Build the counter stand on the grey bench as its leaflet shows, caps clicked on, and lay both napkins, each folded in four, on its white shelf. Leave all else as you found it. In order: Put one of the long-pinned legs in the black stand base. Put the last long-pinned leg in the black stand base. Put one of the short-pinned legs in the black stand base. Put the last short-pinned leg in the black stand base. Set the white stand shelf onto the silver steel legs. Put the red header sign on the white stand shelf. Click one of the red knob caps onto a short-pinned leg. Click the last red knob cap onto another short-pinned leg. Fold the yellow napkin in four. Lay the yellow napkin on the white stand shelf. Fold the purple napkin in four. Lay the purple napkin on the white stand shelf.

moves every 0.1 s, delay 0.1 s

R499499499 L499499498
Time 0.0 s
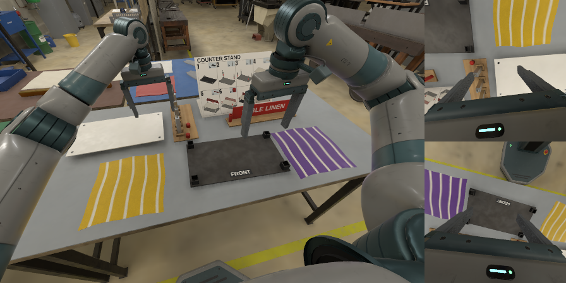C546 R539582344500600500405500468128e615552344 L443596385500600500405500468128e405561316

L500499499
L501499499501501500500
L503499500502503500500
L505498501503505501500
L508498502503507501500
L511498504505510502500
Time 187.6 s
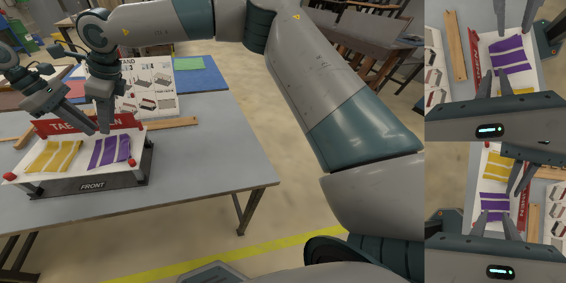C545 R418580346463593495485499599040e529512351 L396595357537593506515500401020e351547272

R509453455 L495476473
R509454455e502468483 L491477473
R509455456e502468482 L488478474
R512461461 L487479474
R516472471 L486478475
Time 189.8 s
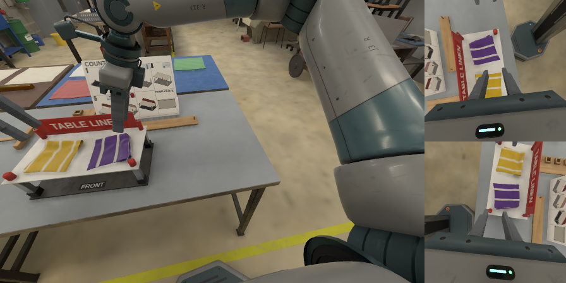C545 R437571338463593495485500599040e546505351 L383571330537593505515500401040e341538248

done
